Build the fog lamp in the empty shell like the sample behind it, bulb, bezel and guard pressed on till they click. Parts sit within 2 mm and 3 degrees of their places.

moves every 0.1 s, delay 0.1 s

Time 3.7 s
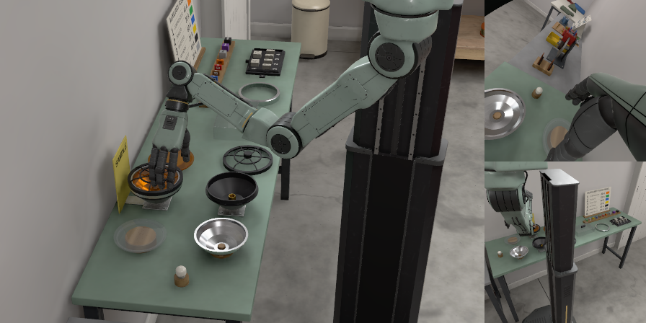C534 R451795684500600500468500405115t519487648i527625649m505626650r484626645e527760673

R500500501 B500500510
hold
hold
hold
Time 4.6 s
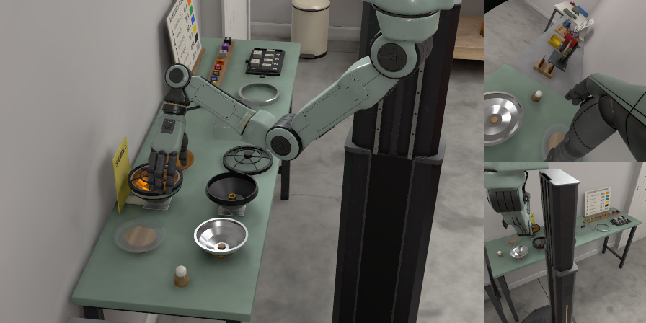C534 R451795681500600500470500405115t519487648i527625649m505626650r484626645e527760671

R499500498 B497500500
R499500497 B496500500
R499499495 B496500500
R499499494 B495500500
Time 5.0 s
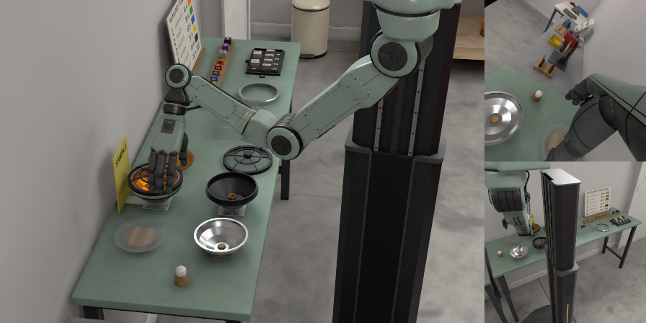C534 R451795681500600500470500405115t519487648i527625649m505626650r484626645e527761672

R498500494 B495500500
R498500495 B494500500
R498500494 B493500500
R498500493 B493500500
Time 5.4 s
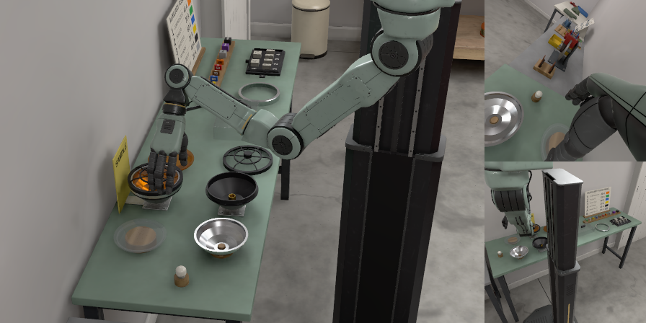C534 R450795680500600500470500405115t519487648i527625649m505626650r484626645e528761673

R498500493 B492500500
R498500492 B492500500
R498500491 B491500500
R498500491 B491500500
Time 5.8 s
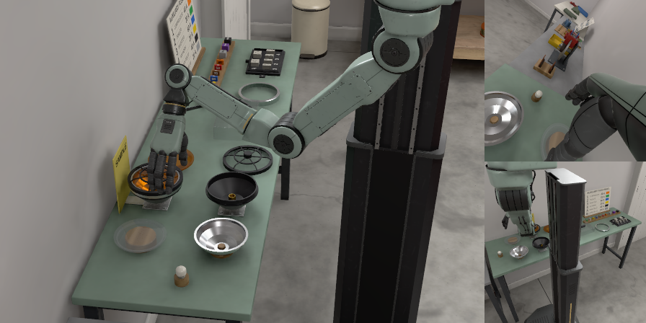C534 R450795681500600500470500405115t519487648i527625649m505626650r484626645e528761675

R498500490 B490500500
R497500490 B489500500
R497500489 B489500500
R497500489 B489500500
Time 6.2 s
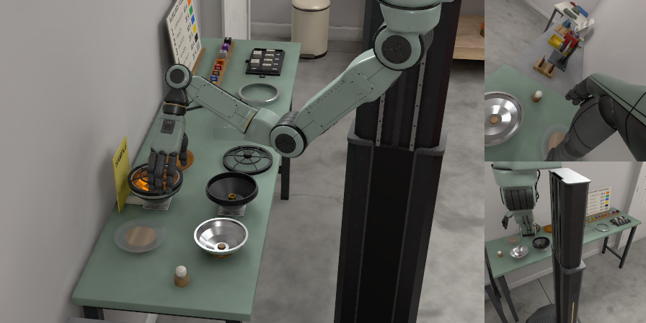C534 R450795680500600500470500405115t519487648i527625649m505626650r484626645e529762677

R497500489 B488500499
R497499488 B487500499
R496499488 B487500500
R496500487 B487500500
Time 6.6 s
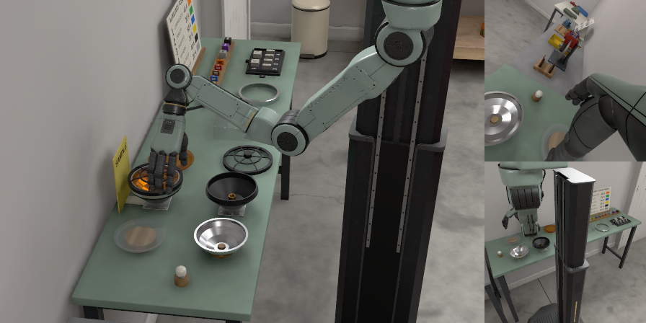C534 R451795681500600500470500405115t519487648i527625649m505626650r484626645e531762680

R496500487 B486500500
R496500486 B486500500
R496499486 B486500500
R496500486 B485500500
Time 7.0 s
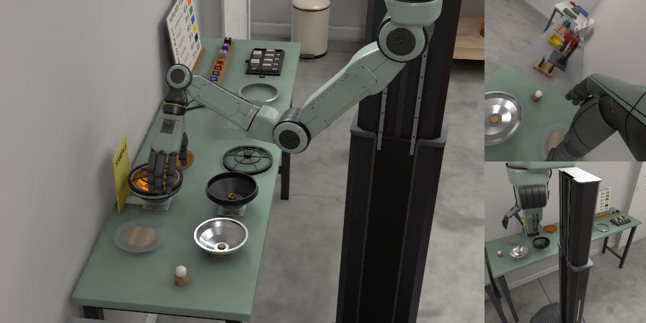C534 R450795681500600500470500405115t519487648i527625649m505626650r484626645e532762683

R496500485 B485500500
R496500485 B485500500
R496499485 B484500500
R496500485 B484500500
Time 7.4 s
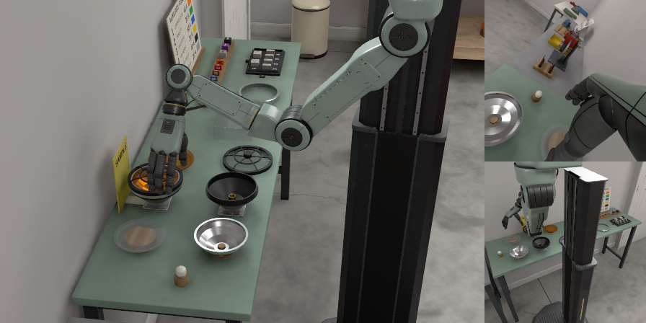C534 R450795680500600500470500405115t519487648i527625649m505626650r484626645e533763686

R496500485 B484500500
R495500485 B483500499
R495500484 B483500499
R496499484 B483500500
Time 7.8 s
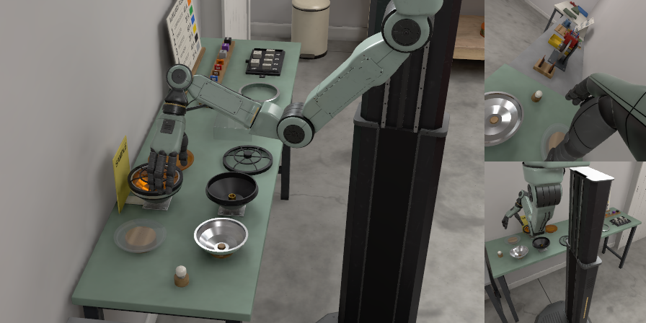C534 R450795681500600500470500405115t519487648i527625649m505626650r484626645e534762690

R496499484 B483500500
R495500483 B483500500
R495500483 B483500500
R495500483 B483500500
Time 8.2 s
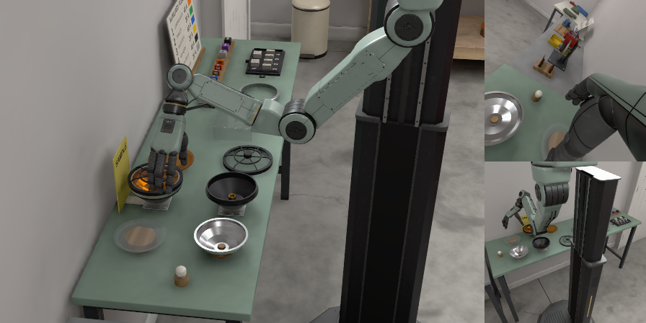C534 R450795681500600500470500405115t519487648i527625649m505626650r484626645e535762694

R495500484 B483500500
R495500483 B483500500
R496500483 B482500500
R496500483 B482500499
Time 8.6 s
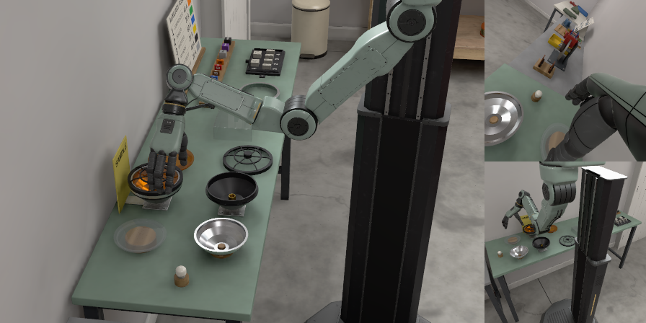C534 R450795681500600500470500405115t519487648i527625649m505626650r484626645e536761698

R495499484 B483500499
R495499484 B483500500
R495500483 B483500500
R495500483 B483500500
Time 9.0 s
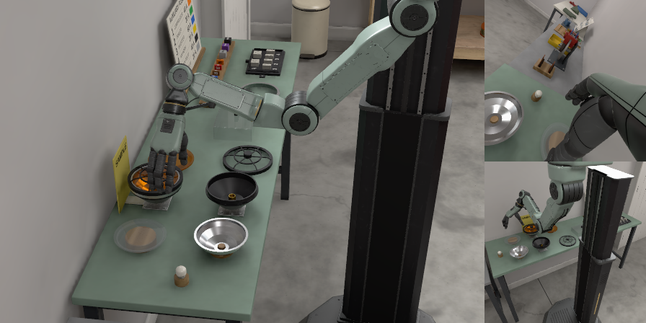C534 R450795681500600500470500405115t519487648i527625649m505626650r484626645e537761702

R495500484 B483500500
R496500484 B483500500
R496500484 B483500500
R495500484 B483500500
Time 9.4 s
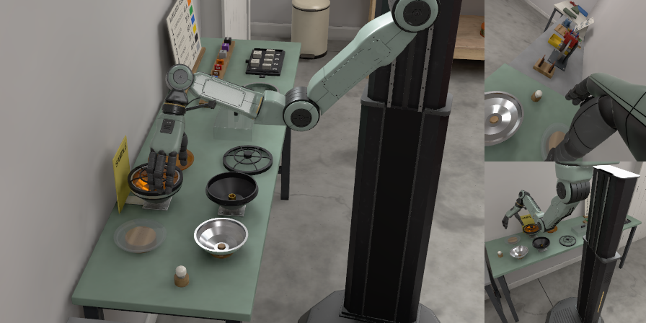C534 R450795681500600500470500405115t519487648i527625649m505626650r484626645e537759706

R495500484 B483500500
R496499485 B484500500
R496499485 B484500500
R496500485 B485500499
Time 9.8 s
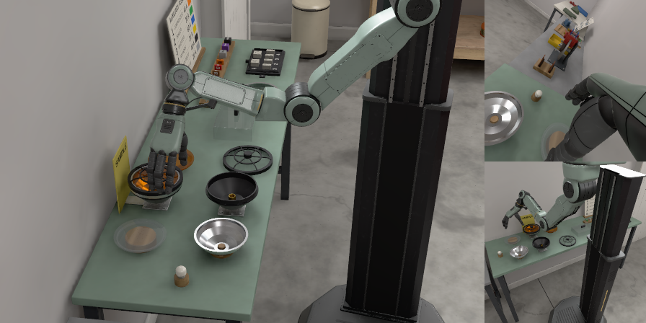C534 R450795681500600500470500405115t519487648i527625649m505626650r484626645e538758710

R496500485 B485500499
R496500485 B485500500
R496500486 B485500500
R496499487 B486500500
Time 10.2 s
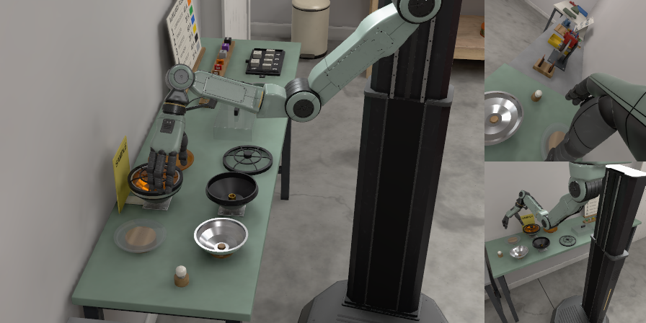C534 R450795681500600500470500405115t519487648i527625649m505626650r484626645e538756714

R496499487 B486500500
R496500487 B486500500
R496500487 B487500500
R497500487 B487500500
